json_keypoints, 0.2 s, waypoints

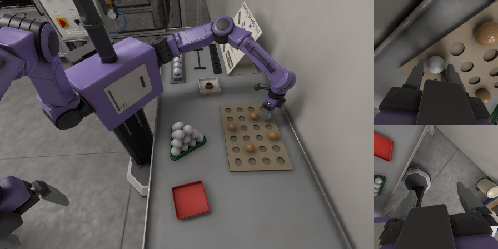R 407 -421 1225, 0 0 -100, 0 -100 0, 94. L 585 424 926, 0 0 -100, -5 -100 0, 52. Base. Camera 704 -244 1623, -44 41 -80, 74 67 -7
{"right": {"points": [406.7, -421.1, 1344.5, 406.7, -364.1, 1224.5, 406.7, -478.1, 1224.5]}, "left": {"points": [585.3, 424.0, 1045.8, 583.0, 387.8, 925.8, 586.9, 459.6, 925.7]}, "base": [0.0, 0.0, 0.000]}

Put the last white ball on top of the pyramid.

{"right": {"points": [406.6, -421.4, 1344.4, 406.6, -364.4, 1224.4, 406.7, -478.4, 1224.4]}, "left": {"points": [585.2, 423.6, 1032.8, 583.2, 387.4, 912.8, 587.1, 459.3, 912.7]}, "base": [0.5, -0.1, -0.001]}
